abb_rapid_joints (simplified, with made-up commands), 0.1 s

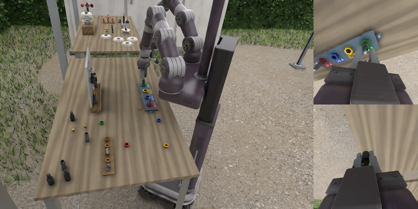R joints 28 36 15 98 0 31 -149, 420 -382 129, -1 1 -100, 86 51 -1, 24. L joints -47 52 0 101 -1 27 48, 355 -124 90, 1 0 -100, 0 -100 0, 25. Torso joints 805. Base. Camera -189 1074 815, 27 -76 -59, -92 -39 8
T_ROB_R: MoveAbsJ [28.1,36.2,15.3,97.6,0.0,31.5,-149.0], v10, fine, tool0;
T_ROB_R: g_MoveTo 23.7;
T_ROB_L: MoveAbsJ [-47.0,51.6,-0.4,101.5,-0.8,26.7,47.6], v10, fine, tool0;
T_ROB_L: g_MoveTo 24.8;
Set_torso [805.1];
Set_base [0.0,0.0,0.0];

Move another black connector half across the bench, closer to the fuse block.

T_ROB_R: MoveAbsJ [28.0,36.1,15.3,97.7,0.0,31.4,-149.0], v10, fine, tool0;
T_ROB_R: g_MoveTo 13.7;
T_ROB_L: MoveAbsJ [-46.1,46.5,-1.2,104.2,-0.6,30.2,46.8], v300, fine, tool0;
Set_base [0.1,-0.1,0.0];
